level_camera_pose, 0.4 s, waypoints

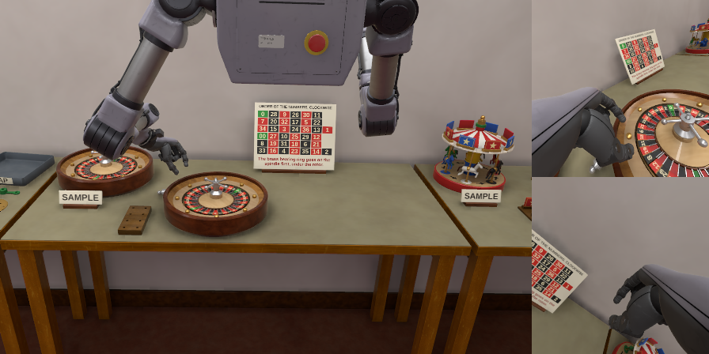R 368 325 1548, 13 98 15, 1 -16 99, 10, tips 15 29 124, 22 64 126, 5 44 74, -11 40 66, -27 38 59. L -266 630 1385, 41 91 -7, -31 7 -95, 23, tips 15 -20 124, 23 -73 126, 5 -43 74, -11 -40 66, -27 -38 59. Base. Camera 764, 1 43 90, 100 -3 0
R592581637513598515501484599010t500500500i500500500m500500500r500500500l500500500 L434658596541591493469507405023t500500500i500500500m500500500r500500500l500500500 B500500500

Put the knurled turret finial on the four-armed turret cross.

L417663602558581504509498400023t499500500
